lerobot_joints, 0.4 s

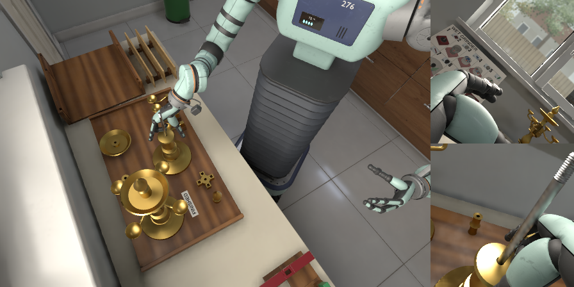R joints 26 19 -8 107 33 -112 108, 542 -254 160, 28 23 -93, 64 -77 0, 61, tips 13 -10 103, 13 89 104, 5 36 62. L joints -2 74 -25 106 20 42 108, 415 292 250, 17 -98 9, -98 -18 -9, 81, tips 13 10 103, 18 -89 104, 3 -89 105. Torso joints 285. Camera 807 71 829, -43 -24 -87, -53 85 2
{"right_j1.pos": 26.4, "right_j2.pos": 19.0, "right_j3.pos": -8.2, "right_j4.pos": 107.1, "right_j5.pos": 32.9, "right_j6.pos": -112.0, "right_j7.pos": 108.3, "right_grip.pos": 75, "right_thumb_x.pos": 13.0, "right_thumb_y.pos": -10.4, "right_thumb_z.pos": 103.3, "right_index_x.pos": 12.8, "right_index_y.pos": 89.2, "right_index_z.pos": 103.7, "right_middle_x.pos": 5.1, "right_middle_y.pos": 36.3, "right_middle_z.pos": 62.1, "left_j1.pos": -2.1, "left_j2.pos": 73.6, "left_j3.pos": -25.0, "left_j4.pos": 106.3, "left_j5.pos": 19.9, "left_j6.pos": 42.3, "left_j7.pos": 107.5, "left_grip.pos": 100, "left_thumb_x.pos": 12.7, "left_thumb_y.pos": 10.3, "left_thumb_z.pos": 103.3, "left_index_x.pos": 17.8, "left_index_y.pos": -89.0, "left_index_z.pos": 104.3, "left_middle_x.pos": 3.4, "left_middle_y.pos": -89.5, "left_middle_z.pos": 105.3, "t1.pos": 284.7}

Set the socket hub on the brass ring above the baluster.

{"right_j1.pos": 25.0, "right_j2.pos": 18.0, "right_j3.pos": -5.2, "right_j4.pos": 112.2, "right_j5.pos": 35.3, "right_j6.pos": -117.6, "right_j7.pos": 108.2, "right_grip.pos": 52, "right_thumb_x.pos": 12.8, "right_thumb_y.pos": 3.3, "right_thumb_z.pos": 104.4, "right_index_x.pos": 12.8, "right_index_y.pos": 76.8, "right_index_z.pos": 105.2, "right_middle_x.pos": 5.1, "right_middle_y.pos": 36.3, "right_middle_z.pos": 62.2, "left_j1.pos": -2.1, "left_j2.pos": 73.6, "left_j3.pos": -24.9, "left_j4.pos": 106.3, "left_j5.pos": 19.9, "left_j6.pos": 42.3, "left_j7.pos": 107.5, "left_grip.pos": 100, "left_thumb_x.pos": 12.7, "left_thumb_y.pos": 10.2, "left_thumb_z.pos": 103.3, "left_index_x.pos": 17.8, "left_index_y.pos": -89.0, "left_index_z.pos": 104.3, "left_middle_x.pos": 3.4, "left_middle_y.pos": -89.4, "left_middle_z.pos": 105.3, "t1.pos": 284.7}
